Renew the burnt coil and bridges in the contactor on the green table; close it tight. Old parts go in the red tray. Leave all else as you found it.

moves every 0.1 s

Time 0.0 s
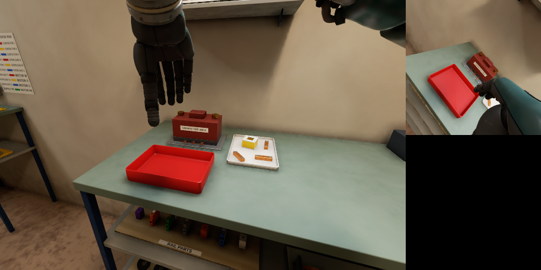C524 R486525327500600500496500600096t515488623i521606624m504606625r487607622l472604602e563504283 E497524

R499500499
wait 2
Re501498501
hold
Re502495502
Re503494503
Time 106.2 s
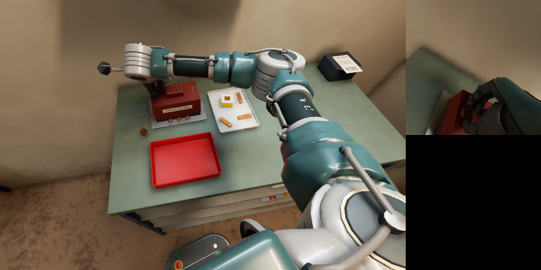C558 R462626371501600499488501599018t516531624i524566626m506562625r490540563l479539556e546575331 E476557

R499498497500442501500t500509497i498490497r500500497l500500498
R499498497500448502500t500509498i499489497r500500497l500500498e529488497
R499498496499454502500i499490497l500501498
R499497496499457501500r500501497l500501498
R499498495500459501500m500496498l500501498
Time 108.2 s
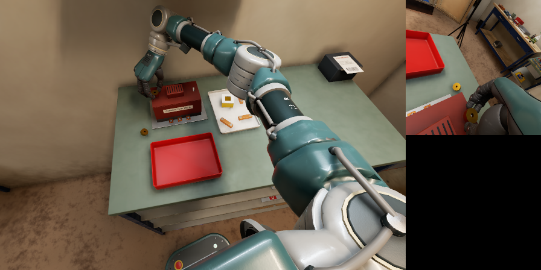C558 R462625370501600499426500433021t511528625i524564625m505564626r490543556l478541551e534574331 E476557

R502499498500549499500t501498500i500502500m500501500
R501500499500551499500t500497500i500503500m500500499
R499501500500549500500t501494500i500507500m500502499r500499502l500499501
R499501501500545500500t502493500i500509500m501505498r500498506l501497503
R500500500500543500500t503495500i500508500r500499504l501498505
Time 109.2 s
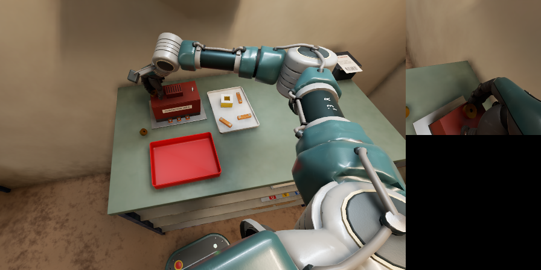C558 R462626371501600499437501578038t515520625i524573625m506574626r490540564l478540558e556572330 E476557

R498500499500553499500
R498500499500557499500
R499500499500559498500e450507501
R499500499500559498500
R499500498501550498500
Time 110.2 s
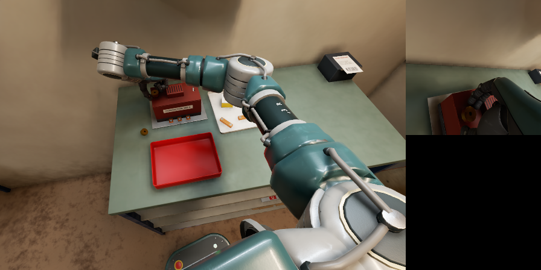C558 R461625371500600500555500583037t515520625i524573625m507571625r490540566l478539559e528578330 E476557

R502502499500501500500t500511500i500490500m499491500
R503502499t500510500m499493501
R502501499t500505499i500498500m500499500r500500499l501500500
R501500500t501509497i499498499m500499499r500500497l501500498
Rt501514496i499496498m500497498
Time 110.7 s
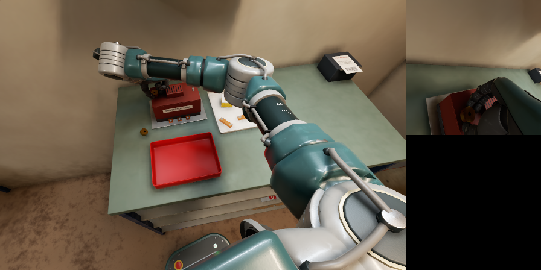C558 R462626371500600500556500583023t515527625i524565625m506563625r490540565l479539559e528578330 E476557

R501500500500491500500t501514496r500500497l501500497e509496502
R501499500500469501500t502515496i500494498m500496498r500500497
R501499500500450501500m500497499r500500497l501501498
R501499500500442501500t502513497r500500497l500500498e552491502
R500498499500441500500i499493499r500500497l500500498
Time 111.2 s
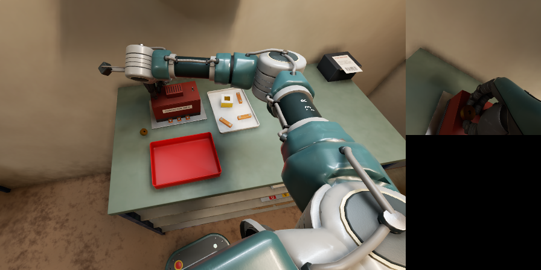C558 R462626372500600499488501599017t516531624i524566625m506559623r490540561l479540555e544575331 E476557

R499498499500442500500t500512497i498491498l500500498
R499498498500444501500i498489497r500501497l500501498e533488497
R499498497500451502500
R499498497500457502500m500497499l500501498
R499498496500459501500i498487497r500501499
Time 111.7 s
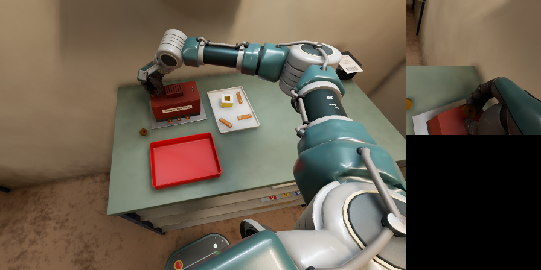C558 R462626371501600499415501553016t515533623i524568626m506560623r490541557l479541552e559570329 E476557

R499498496500460501500l500501499
R499497495500460501500t502508498r499501499
R500497494500458501500i498486496r499501499
R500498494500454501500
R500498494499451501500m500495498r500501499
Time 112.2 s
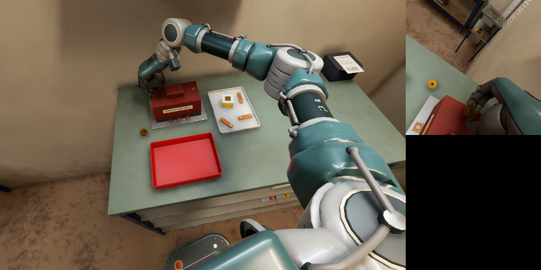C558 R462626371501600500402501480016t513534624i524568626m506561624r490542556l478541551e552574330 E476557

R501498493499449501500
R502498493500448501500t504509497i498485496m500494498
R502497494500458500500
R503495494499478500500t507510497i499487496
R505494495
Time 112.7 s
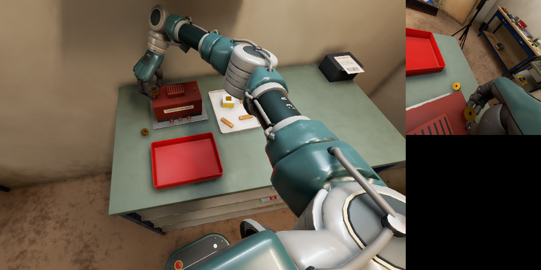C558 R462625371500600500433500425016t511531624i523564626m506559624r490543556l478542551e529573330 E476557

R505493496t508513497i499490497
hold
hold
hold
Rt506508498i498491497m500495498
R504494498500503500500t502503499i499497499m500498499
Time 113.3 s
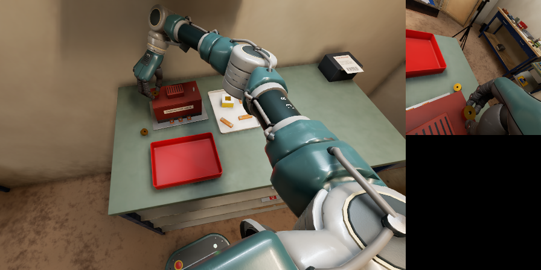C558 R462625370500600499434500425016t512532624i524566626m506561625r490543556l478542551e528572330 E476557

R504494499500521500500t500499500i500501500m500501500e526501502
R504495499500540500500t500498500i500501500m500501500e550505502
R503497499500549500500t500498500i500501500m500501499e555504499
R501499500500550500500t500497500i500501499m500499498
R500499501500549501500t501494500i499503499m500501498r500499501l500499501
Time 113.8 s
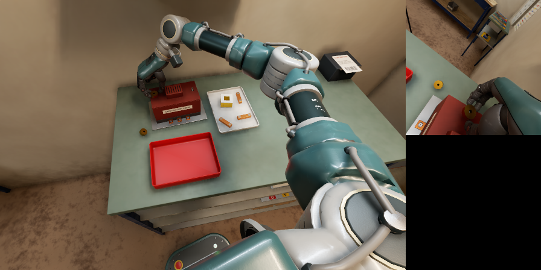C558 R462625371502600499402501480024t512530624i525570626m505567626r490543556l478542551e549574331 E476557

R499500500500545501500t502491500i499507499m501506498r500497503l500499504
R499500499500541501500t503492500m501508499r500498506l500499503
R498499498500539500500i499503500m501506501r500499504l501499506
R499500498500540500500i500498500m500502501r500500503l501499504e505499499
R499500499501541500500i500497500r500500502l501499504
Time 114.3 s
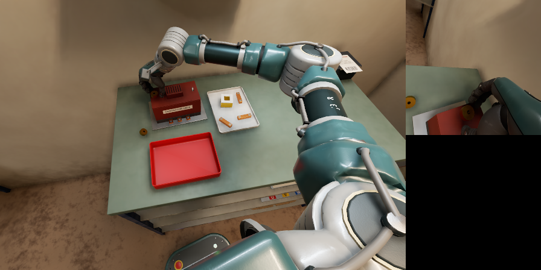C558 R462625371500600499420501560039t515521624i524575625m506574625r490540562l479539557e559571330 E476557

R500501499500543499500m500499500r500500502l500500502
R499500499500548499500r500500502
R498500499500553499500i500499500r500500502l500500501
R498501499500557499500r500500502
R499501498500558499500r500500502e451506502
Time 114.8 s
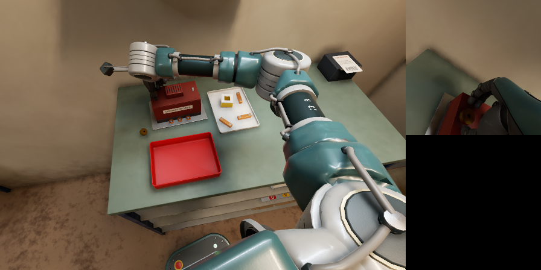C558 R462626371500600499500501600038t515521624i524573625m506574625r490540565l478539559e546575331 E476557

R500501498500559499500
R500500498500552498500
R500501497500531498500
R500500498500511499500
hold
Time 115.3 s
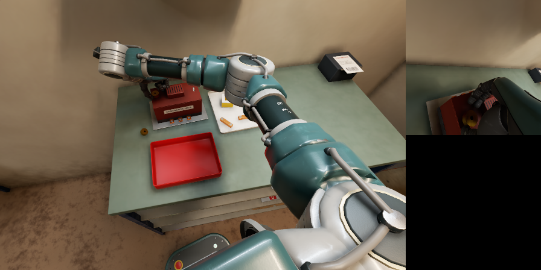C558 R462626371500600500556500583039t515520624i524573625m507575625r490540566l478539559e529577330 E476557

Rm499498500
R501500497t500499501i500496500m499496500
R500499496i500491500m499490500
R500499495i500488500m499487500
R500499494t501501500i500496500m499489499
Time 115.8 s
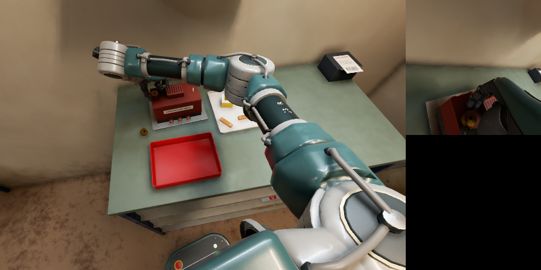C558 R462625371500600500556500583032t515519625i524564625m508569627r490540566l478539559e528577330 E476557

R499499493t501508499m498495498
Rt501515498i499498499m499498498r500500497l501500498
R499500499500493500500t501519496i499494498m500497498l501500497
R499500500500471500500t499500500i500497500m500497500r500500501l500500501e526493504
R500499500500452500500t500496501i500501500m500497501l500500502
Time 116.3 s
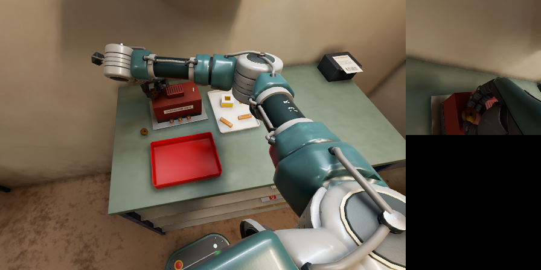C558 R462625370501600500532500595021t515528624i524564625m506563624r490540565l479539558e533577331 E476557

R501499499500443501500t501500500i500499500m500502501
R500499498500441501500t501509498i499498499m500499499r500500499l500500499e550492499
R499498498500443501500t501514497i499494499m500497498r500500497l501500497
R498498498500446501500t501513497i499493498e533489497
R499498498500451501500i499490497m500495498r500500497l501501497
